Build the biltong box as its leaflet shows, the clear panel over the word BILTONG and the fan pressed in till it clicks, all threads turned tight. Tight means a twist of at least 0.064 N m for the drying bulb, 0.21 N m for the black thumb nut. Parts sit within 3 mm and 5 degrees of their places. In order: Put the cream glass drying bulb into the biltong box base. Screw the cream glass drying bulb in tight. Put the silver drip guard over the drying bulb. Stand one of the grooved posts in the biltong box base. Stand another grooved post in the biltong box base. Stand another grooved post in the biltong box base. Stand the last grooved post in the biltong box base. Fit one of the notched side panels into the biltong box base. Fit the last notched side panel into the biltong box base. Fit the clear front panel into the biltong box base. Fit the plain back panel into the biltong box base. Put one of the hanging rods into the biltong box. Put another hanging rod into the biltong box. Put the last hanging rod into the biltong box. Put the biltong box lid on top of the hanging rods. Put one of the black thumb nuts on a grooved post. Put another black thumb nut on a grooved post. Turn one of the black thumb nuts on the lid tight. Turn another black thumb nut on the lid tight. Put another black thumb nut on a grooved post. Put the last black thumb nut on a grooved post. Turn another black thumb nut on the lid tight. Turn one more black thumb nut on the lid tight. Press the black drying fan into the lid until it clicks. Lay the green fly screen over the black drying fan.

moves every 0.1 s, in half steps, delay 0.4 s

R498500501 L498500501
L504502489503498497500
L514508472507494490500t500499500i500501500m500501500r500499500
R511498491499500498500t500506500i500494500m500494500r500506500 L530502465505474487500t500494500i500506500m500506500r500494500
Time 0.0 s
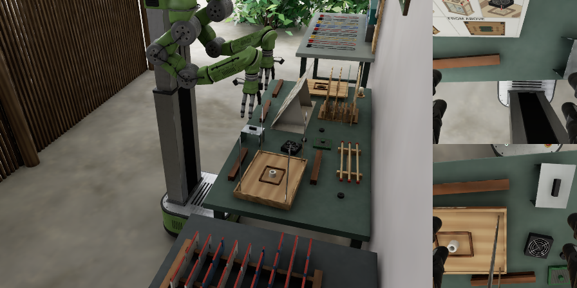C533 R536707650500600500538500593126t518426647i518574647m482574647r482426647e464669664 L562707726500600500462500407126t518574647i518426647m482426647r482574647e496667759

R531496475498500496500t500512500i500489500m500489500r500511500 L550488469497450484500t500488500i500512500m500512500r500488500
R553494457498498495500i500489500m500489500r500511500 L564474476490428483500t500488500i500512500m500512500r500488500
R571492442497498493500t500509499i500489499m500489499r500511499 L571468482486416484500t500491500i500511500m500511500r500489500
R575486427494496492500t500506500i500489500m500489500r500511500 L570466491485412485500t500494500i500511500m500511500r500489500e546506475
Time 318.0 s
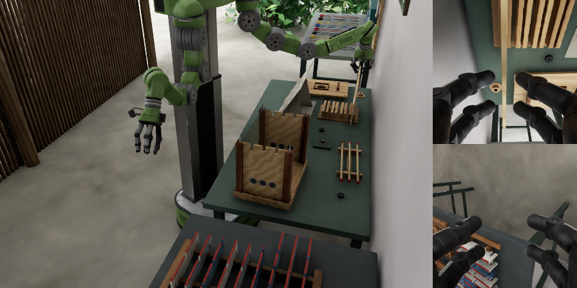C533 R433684534484582445522557579046t518469647i518531647m482531647r482469647e460676629 L692700741510594532406498535020t518518647i518482647m482482647r482518646e611663726

hold
L497498500
L496498498
hold
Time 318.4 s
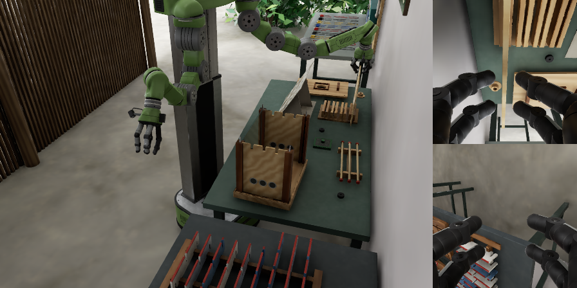C533 R433685534484582445522557579046t518469647i518531647m482531647r482469647e460676629 L692700741510594532406499534020t518518647i518482647m482482647r482518646e611663727

hold
hold
L498514501
L498528501
L496538501
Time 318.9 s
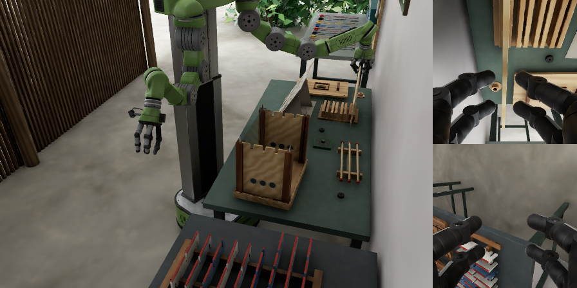C533 R433684534484582445522557579046t518469647i518531647m482531647r482469647e460676629 L692700741510594532406499534020t518518647i518482647m482482647r482518646e611663727

L496538501
L497538500
L498530501
L498516501
hold
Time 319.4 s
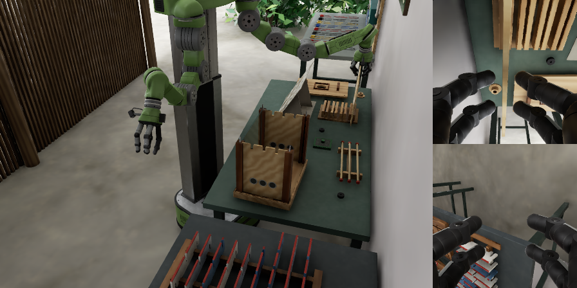C533 R433684534484582445522557579046t518469647i518531647m482531647r482469647e460676629 L692705741510594532406498534020t518518647i518482647m482482647r482518646e611665727

hold
hold
Lt500495500i500505500m500505500r500496500
hold
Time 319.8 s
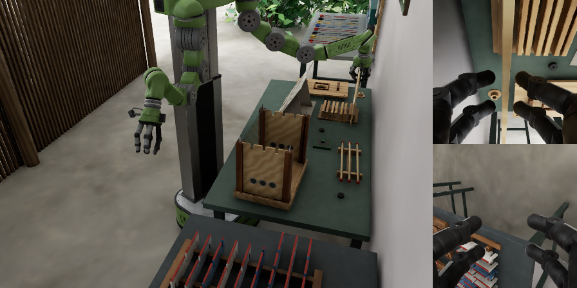C533 R433684534484582445522557579046t518469647i518531647m482531647r482469647e460676629 L692711741510594532406498534020t518518647i518482647m482482647r482518646e610667727

Lt500495500i500505500m500505500r500496500
Lt500495500i500505500m500506500r500495500
Lt500495500i500505500m500505500
Lt500495500i500505500m500506500r500495500
Lt500495500i500505500m500506500r500495500
Lt500500499i500501499m500501499r500495500
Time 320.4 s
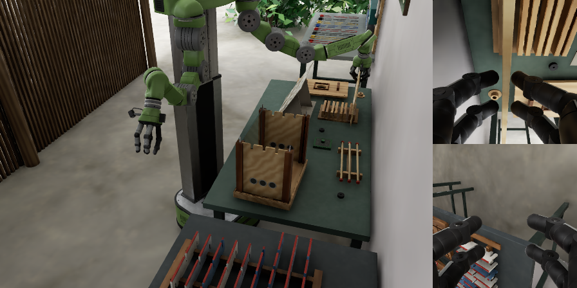C533 R433684534484582445522557579046t518469647i518531647m482531647r482469647e460676629 L692711741510594532406499534011t518513647i518486647m482486647r482514646e610667727

Lt500493497i500509496m500510496r500492497
Lt500481490i500527485m500527484r500475486
L498500501t500470482i500540472m500541471r500462472
Lt500468478i500543467m500544465r500459467
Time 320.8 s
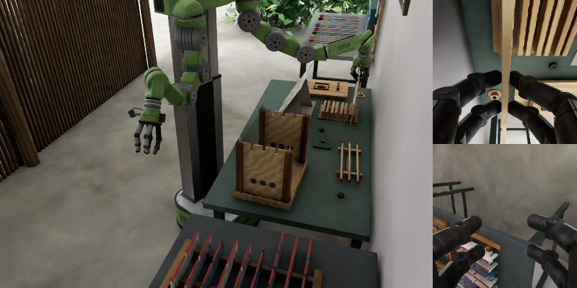C533 R433684534484582445522557579046t518469647i518531647m482531647r482469647e460676629 L692711741510594532406499534003t518509648i518490647m482490648r482510647e610667727

L496490501m500543467r500460469
L496474501t500469479i500542468
L498460501
L500452500
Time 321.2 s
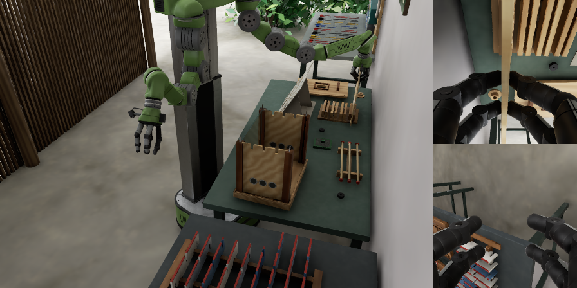C533 R433684534484582445522557579046t518469647i518531647m482531647r482469647e460676629 L692711741510594532406499534000t518507646i518492646m482492646r482508646e610667727

L497448500
L497444500
L497448500
L497454500
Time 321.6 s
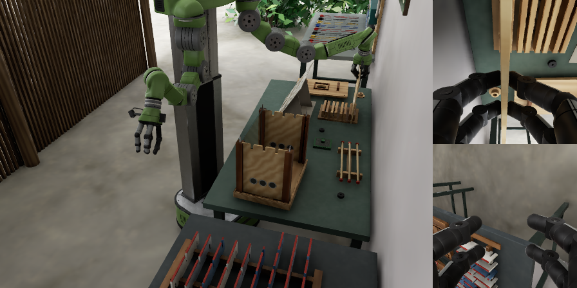C533 R433684534484582445522557579046t518469647i518531647m482531647r482469647e460676629 L692707741511594532406499535000t518507646i518492646m482492646r482507646e610666727

L497468500
L496484501
L497494502
hold
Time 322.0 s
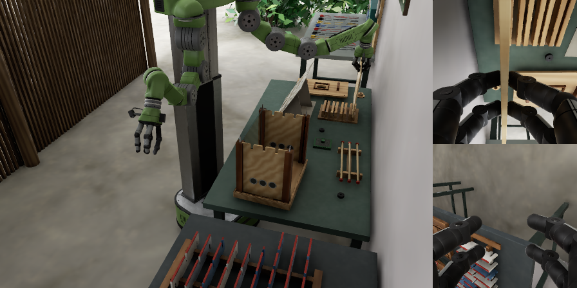C533 R433684534484582445522557579046t518469647i518531647m482531647r482469647e460676629 L692697741511594532406499534000t518507646i518492646m482492646r482507646e612662727

hold
L497496500
L495496497
L484492480500508500500
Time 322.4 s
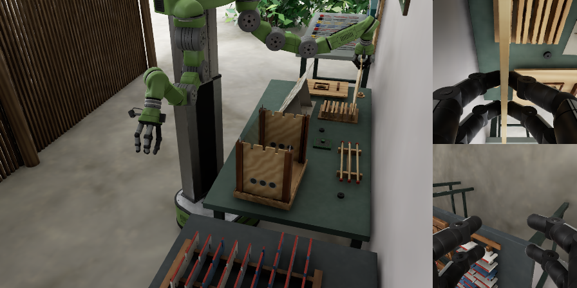C533 R433684534484582445522557579046t518469647i518531647m482531647r482469647e460676629 L692694741510594532406499534000t518507646i518492646m482492646r482507646e612660727

L469486458500518503500
L452482433498526504500
L443478418498532504500
L435476408498538504500
L436474406497540505500
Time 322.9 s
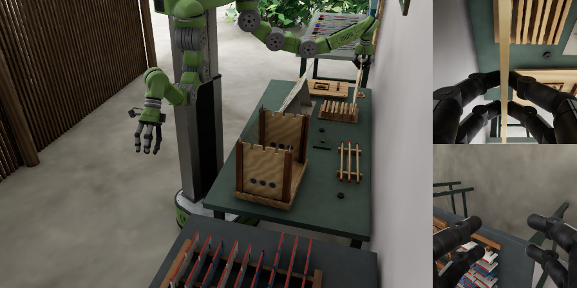C533 R433684534484582445522557579046t518469647i518531647m482531647r482469647e460676629 L691693740511594532407499536000t518507646i518492646m482492646r482507646e611661726

L437474404497540505500
L440472405498540504500
L443468405500540503500
L446466405500542503500
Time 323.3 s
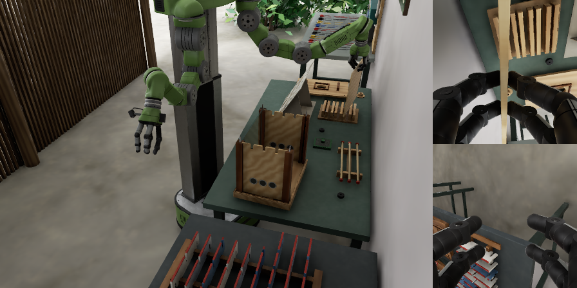C533 R433684534484582445522557579046t518469647i518531647m482531647r482469647e460676630 L682690726515595529415498553000t518507646i518492646m482492646r482507646e603666720

L446464403498542501500
L449464403498544501500
L450462404498544501500
L450462404500544500500
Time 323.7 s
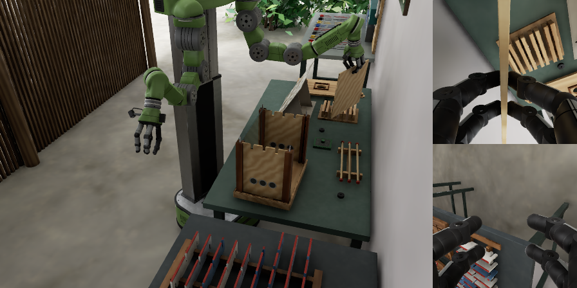C533 R433685534484582445522557579046t518469647i518531647m482531647r482469647e460676629 L668684704522595522436497577000t518507646i518492646m482492646r482507646e592664713

L451460403499546498500
L454458406500546497500
L454456406500548497500
L454456406500548497500
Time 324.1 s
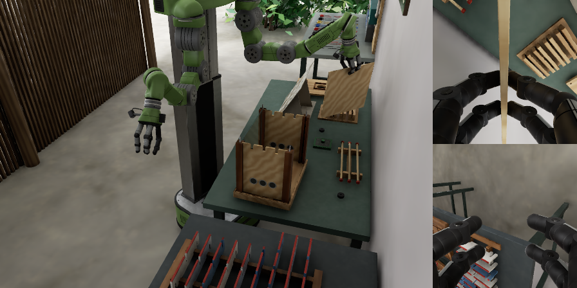C533 R433685534484582445522557579046t518469647i518531647m482531647r482469647e460676629 L658677684527595514462497593000t518507646i518492646m482492646r482507646e584659707

L454454406502548496500
L454452409503548495500
L454452409503550495500
L452452410502552496500
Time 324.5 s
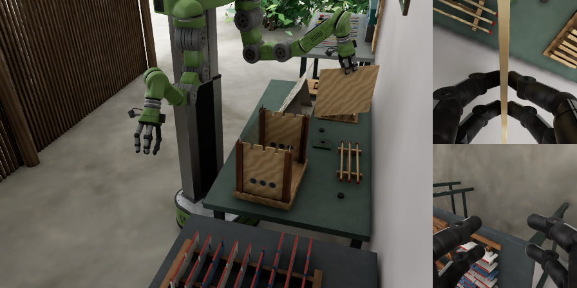C533 R433685534484582445522557579046t518469647i518531647m482531647r482469647e460676629 L649669664532595505494497600000t518507646i518492646m482492646r482507646e579654700

L452454413503552498500
L450452414505554496500
L447452414505556496500
L444452417505556496500
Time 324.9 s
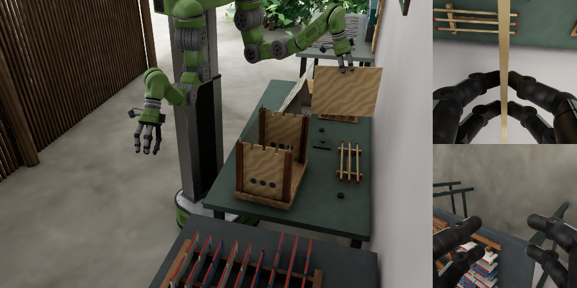C533 R433685533484582445522557579046t518469647i518531647m482531647r482469647e460676630 L639660644535594495529494596000t518507646i518492646m482492646r482507646e576648692

L441452419505558496500t500470480i500542467r500460469
L438454422505558496500
L433456425504560499500
L426458429504562502500
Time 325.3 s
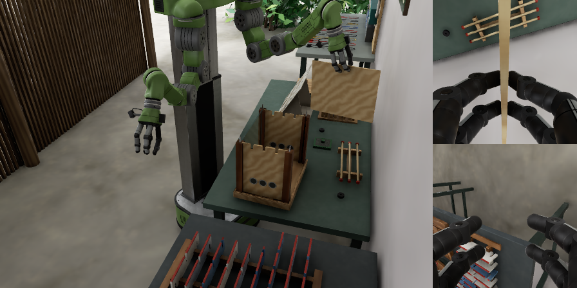C533 R433685533484582445522557579046t518469647i518531647m482531647r482469647e460676630 L629651624533593486562489577000t518507646i518492646m482493646r482507646e573640683

L421460432504564505500
L418462438503564508500
Re500502497 L411468445503564510500e481438482
L407476456500562513500
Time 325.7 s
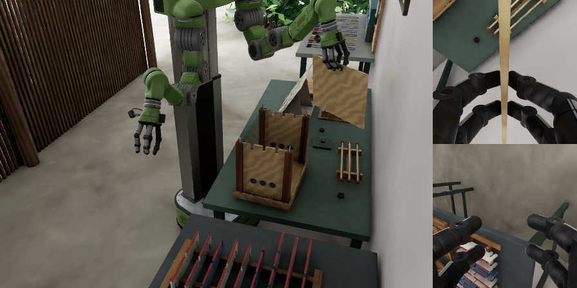C533 R433685533484582445522557579046t518469647i518531647m482531647r482469647e460676630 L616642607527594478588485545000t518507646i518492646m482493646r482507646e570631675

L403482464498560517500
L411492471498554517500
L431506481498542514500
L456524489499526508500
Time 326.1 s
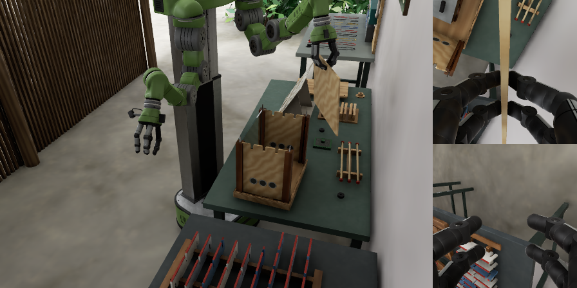C533 R433685533484582445523557579046t518469647i518531647m482531647r482469647e460677630 L598635593511596473599489501000t518507646i518492646m482493646r482507646e566619669

L479534496499514506500
L491536502
L498522504
hold
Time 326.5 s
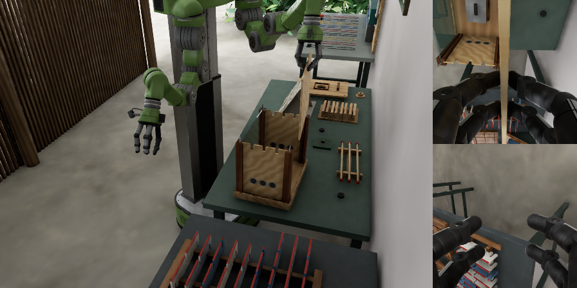C533 R432685533484582445523557579046t518469647i518531647m482531647r482469647e460677629 L580634586491596472593499464000t518507646i518492646m482492646r482507646e563613666

hold
hold
hold
hold
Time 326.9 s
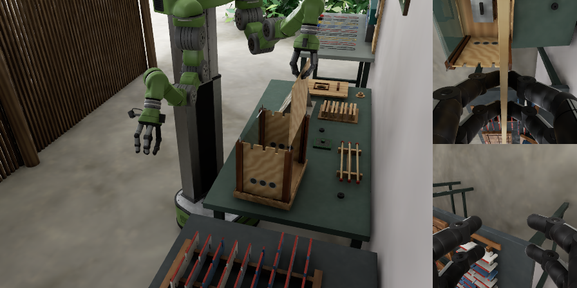C533 R433685533484582445522557579046t518469647i518531647m482531647r482469647e460677629 L577641585486595473591501458000t518507646i518492646m482493646r482507646e562619665

L502498509
hold
hold
hold
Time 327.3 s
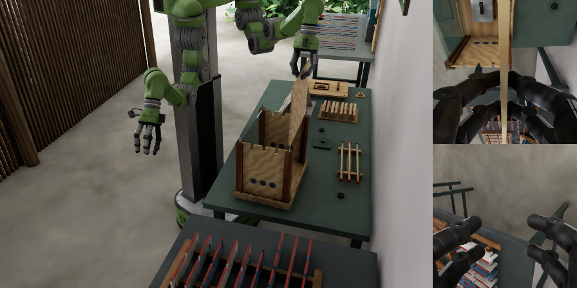C533 R432685533484582445523557579046t518469647i518531647m482531647r482469647e460677629 L577640585486595473591501458000t518507646i518492646m482493646r482507646e562619665

hold
L505502503500502500500
L508508501
L508506501
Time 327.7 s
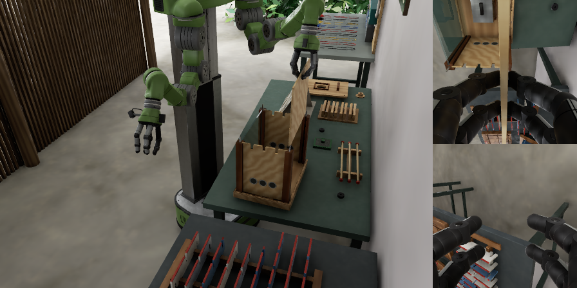C533 R433685533484582445522557579046t518469647i518531647m482531647r482469647e460677629 L577641585486595473591501458000t518507646i518492646m482493646r482507646e562619666

hold
hold
hold
hold
hold
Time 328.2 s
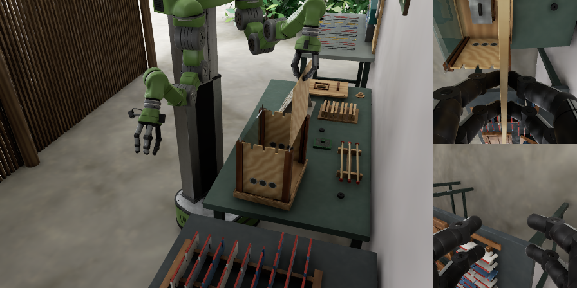C533 R433685533484582445522557579046t518469647i518531647m482531647r482469647e460677629 L578642585486595473591501458000t518507646i518492646m482493646r482507646e563620665

L499504506
L499510506
L500510503
L498506501
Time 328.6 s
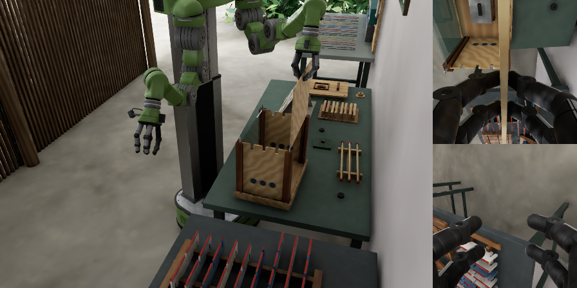C533 R433685533484582445523557579046t518469647i518531647m482531647r482469647e460677629 L578642585486595473591501458000t518507646i518492646m482493646r482507646e563620665

L498502501
hold
hold
hold
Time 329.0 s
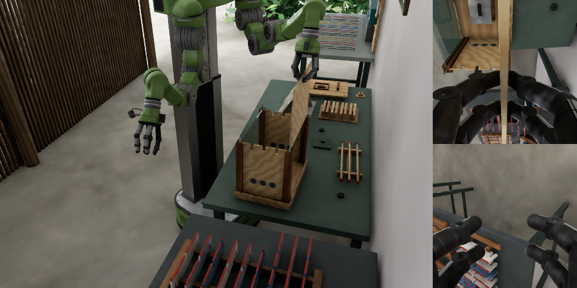C533 R433685533484582445522557579046t518469647i518531647m482531647r482469647e460677629 L578644585486595473591501458000t518507646i518492646m482493646r482507646e563621665

L499496506
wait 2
L498498504
hold
L498496504
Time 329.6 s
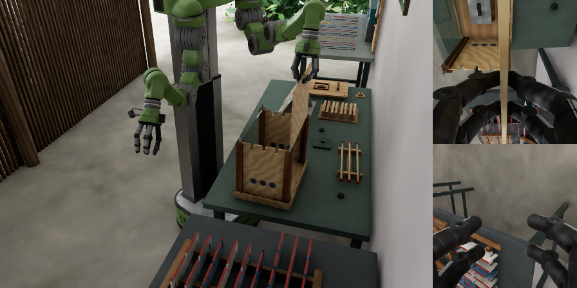C533 R433685533484582445522557579046t518469647i518531647m482531647r482469647e460677629 L578644584486595473591501458000t518507646i518492646m482493646r482507646e563622665

hold
L499496506
hold
L499498506
L499504506
L499512506
L499516506
L500516503
